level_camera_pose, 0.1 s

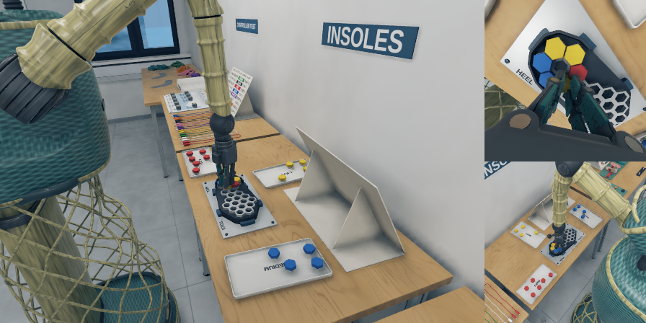R -84 571 917, 0 100 -1, 75 0 -66, 13. Base. Camera 641, -2 47 88, 100 4 0
R479643479500600499575500434013 B500500500

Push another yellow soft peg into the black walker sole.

R477640481499600499574500433013
